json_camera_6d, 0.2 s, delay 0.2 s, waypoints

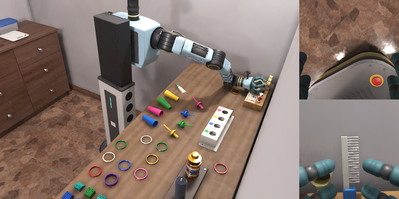R 698 -79 1463, 85 20 -49, -52 53 -67, 30, tips 19 -23 109, 19 23 109, -19 23 109, -19 -23 109. L -216 58 2013, -22 73 65, 95 1 32, 112, tips 19 66 131, 19 -66 131, -19 -66 131, -19 66 131. Base. Camera 1665, 0 -81 -59
{"right": {"position": [0.698, -0.079, 1.463], "rotation": [-0.124, -0.825, -0.551, -0.518, 0.528, -0.673], "gripper": 0.030, "thumb": [0.019, -0.023, 0.109], "index": [0.019, 0.023, 0.109], "middle": [-0.019, 0.023, 0.109], "ring": [-0.019, -0.023, 0.109]}, "left": {"position": [-0.216, 0.058, 2.013], "rotation": [-0.224, -0.687, 0.692, 0.949, 0.009, 0.316], "gripper": 0.112, "thumb": [0.019, 0.066, 0.131], "index": [0.019, -0.066, 0.131], "middle": [-0.019, -0.066, 0.131], "ring": [-0.019, 0.066, 0.131]}, "base": [0.000, 0.000, 0.000]}

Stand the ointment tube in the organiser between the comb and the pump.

{"right": {"position": [0.688, -0.084, 1.467], "rotation": [-0.120, -0.829, -0.546, -0.518, 0.522, -0.678], "gripper": 0.029, "thumb": [0.019, -0.023, 0.109], "index": [0.019, 0.022, 0.109], "middle": [-0.019, 0.022, 0.109], "ring": [-0.019, -0.023, 0.109]}, "left": {"position": [-0.217, 0.058, 2.013], "rotation": [-0.224, -0.686, 0.692, 0.949, 0.008, 0.316], "gripper": 0.112, "thumb": [0.019, 0.066, 0.131], "index": [0.019, -0.066, 0.131], "middle": [-0.019, -0.066, 0.131], "ring": [-0.019, 0.066, 0.131]}, "base": [0.000, 0.000, 0.000]}
